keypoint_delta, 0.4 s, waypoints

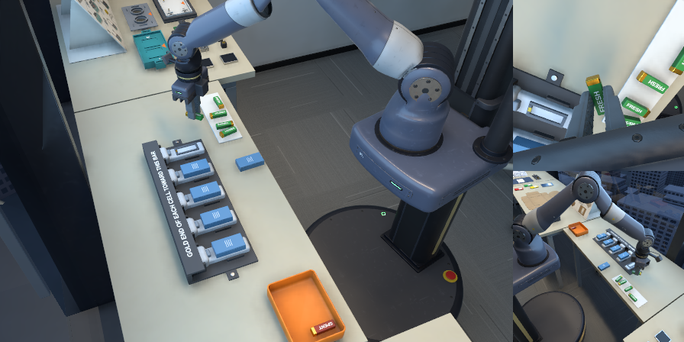R -168 862 1040, 1 100 1, 43 -1 90, 15. Base. Camera 933, 0 73 69, 100 0 0

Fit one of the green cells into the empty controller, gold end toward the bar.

R485504411524501502478501497 B500500500
